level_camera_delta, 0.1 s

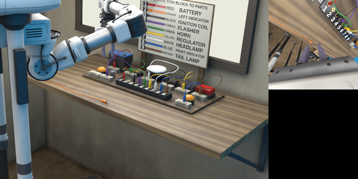R -89 537 1823, 6 97 -25, 97 0 24, 28. Base. Camera 727, 2 36 93, 100 -5 0

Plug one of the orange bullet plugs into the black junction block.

R490506473486485496500 B500500500
